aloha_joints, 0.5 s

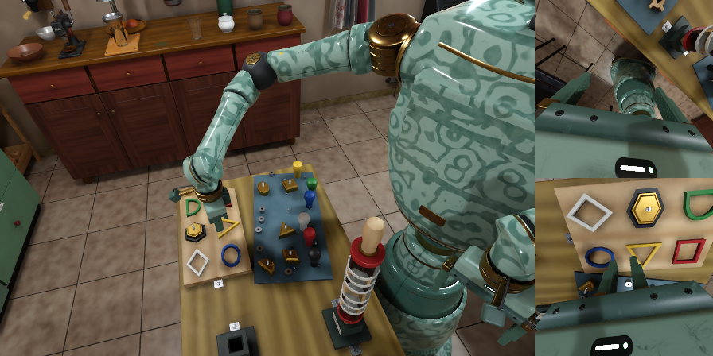R joints 71 57 -91 81 102 -80 66, 480 -395 100, 0 0 -100, -29 -96 0, 22. L joints 90 45 -104 142 102 -99 129, 282 157 220, 3 0 -100, 0 -100 0, 110. Torso joints 384. Base. Camera 687 140 810, -42 -58 -70, -78 63 -6
[1.571, 0.784, -1.821, 2.482, 1.780, -1.727, 2.260, 1.00, 1.240, 0.987, -1.589, 1.409, 1.783, -1.389, 1.153, 0.20, 0.384, 0.000, 0.000, 0.000]

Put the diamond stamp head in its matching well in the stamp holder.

[1.573, 0.784, -1.820, 2.484, 1.781, -1.727, 2.261, 1.00, 1.210, 0.955, -1.680, 1.853, 1.580, -1.420, 1.675, 0.20, 0.383, 0.000, 0.000, 0.000]
